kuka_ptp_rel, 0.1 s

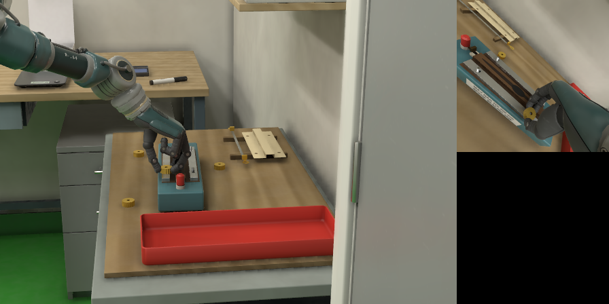R joints 36 76 -70 116 29 -41 57, 449 -287 81, -1 -2 -100, 99 11 -1, 17, tips 14 31 124, 24 63 125, 6 62 125, -10 41 57, -21 41 52. Torso joints 792. Base. Camera 415 -1785 623, 10 94 -32, 99 -11 0

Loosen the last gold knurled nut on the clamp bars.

PTP_REL {A1 2.41, A2 0.41, A3 -2.07, A4 -1.82, A5 9.30, A6 3.54, A7 -13.10}
GRIP(1.8)
SET_ring({ring_x -0.3, ring_y 1.2, ring_z -0.6})
SET_little({little_x -0.5, little_y 1.3, little_z -1.1})
